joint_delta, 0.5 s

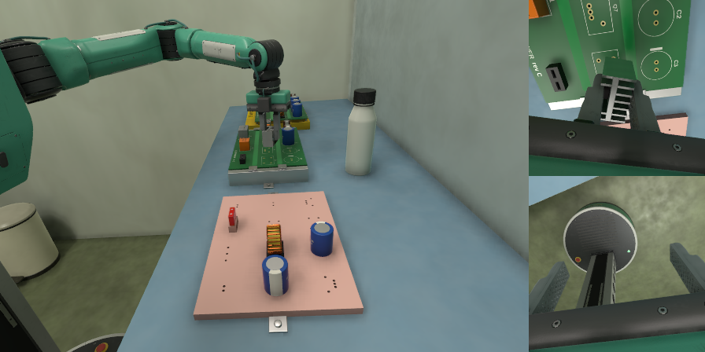R joints 111 52 -81 132 -63 100 -98, 381 -197 283, 0 0 -100, 0 -100 0, 110. L joints 102 65 -107 95 -86 83 112, 590 439 106, 1 0 -100, 99 -14 1, 25. Torso joints 720. Base. Camera 730 -316 380, -19 86 -47, 98 18 -7

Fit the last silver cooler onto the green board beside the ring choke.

R499500499500499500499500 L473564488487478473607475 B500500500
